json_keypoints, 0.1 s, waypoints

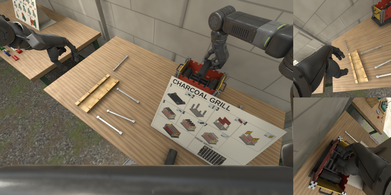R 567 -325 980, 18 25 -95, -55 -77 -31, 29, tips 15 23 124, 24 66 125, 6 67 126, -10 42 56, -22 42 51. L 441 300 1103, 0 0 -100, -92 40 0, 40, tips 15 -20 124, 24 -74 125, 6 -75 126, -10 -40 66, -21 -39 60. Base. Head 0 58. Camera 62 1 1458, 53 0 -85, 0 -100 0
{"right": {"points": [545.1, -354.4, 1094.0, 580.6, -305.8, 987.4, 553.4, -343.6, 972.4], "thumb": [15.1, 22.6, 124.4], "index": [23.8, 66.4, 125.3], "middle": [5.7, 66.7, 126.0], "ring": [-10.1, 42.4, 55.9], "little": [-21.8, 41.7, 50.8]}, "left": {"points": [440.8, 300.4, 1222.6, 413.4, 312.3, 1102.6, 468.1, 288.5, 1102.6], "thumb": [15.1, -19.7, 124.5], "index": [24.1, -74.1, 125.4], "middle": [6.3, -74.6, 125.7], "ring": [-9.6, -40.0, 65.9], "little": [-21.0, -39.1, 59.6]}, "base": [0.0, 0.0, 0.000], "head": [0.001, 1.013]}

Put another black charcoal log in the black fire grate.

{"right": {"points": [552.3, -349.5, 1078.6, 587.0, -300.5, 973.2, 568.4, -327.1, 960.5], "thumb": [16.9, 40.8, 119.8], "index": [22.6, 57.9, 123.2], "middle": [6.0, 57.1, 122.6], "ring": [-10.6, 41.9, 56.0], "little": [-21.4, 41.7, 50.7]}, "left": {"points": [441.8, 300.2, 1222.8, 413.5, 312.7, 1103.1, 467.6, 288.5, 1102.5], "thumb": [15.2, -19.6, 124.5], "index": [24.1, -74.2, 125.3], "middle": [6.3, -74.7, 125.7], "ring": [-9.7, -40.8, 66.2], "little": [-20.7, -39.1, 59.7]}, "base": [0.0, -0.1, 0.000]}
